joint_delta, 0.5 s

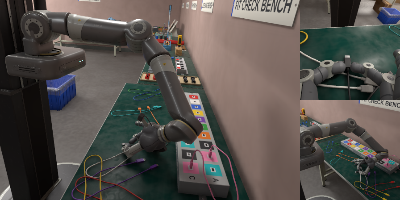R joints -12 87 -45 70 -93 -125 100, 460 -80 764, -78 27 -56, 22 96 16, 9, tips 0 -22 158, 30 104 172, 0 11 160, -30 115 165. Torso joints 786. Base. Camera 689 -799 1280, -20 90 -39, 97 24 6

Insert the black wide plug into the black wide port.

R436384415627521574356491t500519490i500493504m500475483r500491506 B500500500
